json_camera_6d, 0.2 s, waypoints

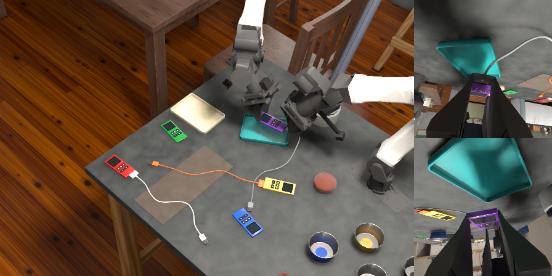R 164 -72 1798, 50 79 36, 57 -61 55, 39. L 259 -27 1761, -50 28 82, -57 61 -56, 25. Camera 1392, 2 -66 -75
{"right": {"position": [0.164, -0.072, 1.798], "rotation": [-0.657, 0.070, 0.751, 0.568, -0.610, 0.553], "gripper": 0.039}, "left": {"position": [0.259, -0.027, 1.761], "rotation": [0.653, 0.744, 0.143, -0.569, 0.606, -0.556], "gripper": 0.025}}

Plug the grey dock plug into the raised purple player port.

{"right": {"position": [0.163, -0.072, 1.799], "rotation": [-0.649, 0.055, 0.758, 0.581, -0.608, 0.541], "gripper": 0.029}, "left": {"position": [0.255, -0.028, 1.764], "rotation": [0.653, 0.744, 0.142, -0.569, 0.606, -0.556], "gripper": 0.015}}
